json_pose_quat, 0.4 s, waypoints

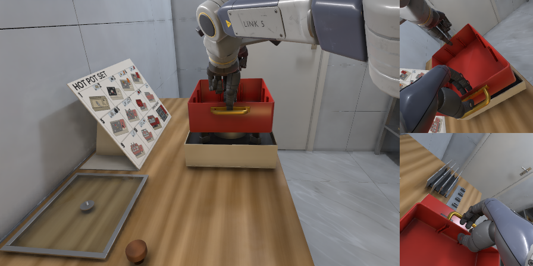R 398 -470 201, 0 -1 -100, -17 -99 1, 16, tips 15 30 125, 24 62 126, 7 61 125, -10 41 59, -22 41 53. L 441 -210 197, 0 -1 -100, 16 99 -1, 15, tips 14 -33 124, 23 -63 126, 5 -62 125, -10 -42 58, -22 -41 54. Base. Camera 532 359 399, -2 -90 -43, -100 4 -5
{"right": {"position": [0.398, -0.470, 0.201], "rotation": [0.007, 0.996, -0.086, 0.001], "gripper": 0.016, "thumb": [0.015, 0.030, 0.125], "index": [0.024, 0.062, 0.126], "middle": [0.007, 0.061, 0.125], "ring": [-0.010, 0.041, 0.059], "little": [-0.022, 0.041, 0.053]}, "left": {"position": [0.441, -0.210, 0.197], "rotation": [0.002, 0.081, 0.997, -0.006], "gripper": 0.015, "thumb": [0.014, -0.033, 0.124], "index": [0.023, -0.063, 0.126], "middle": [0.005, -0.062, 0.125], "ring": [-0.010, -0.042, 0.058], "little": [-0.022, -0.041, 0.054]}, "base": [0.000, 0.000, 0.000]}

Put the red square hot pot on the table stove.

{"right": {"position": [0.397, -0.470, 0.212], "gripper": 0.017, "thumb": [0.015, 0.031, 0.124], "index": [0.024, 0.062, 0.125], "middle": [0.007, 0.063, 0.125], "ring": [-0.010, 0.041, 0.062], "little": [-0.021, 0.039, 0.058]}, "left": {"position": [0.442, -0.210, 0.209], "gripper": 0.017, "thumb": [0.015, -0.030, 0.125], "middle": [0.006, -0.062, 0.125], "ring": [-0.010, -0.040, 0.065], "little": [-0.022, -0.040, 0.058]}}
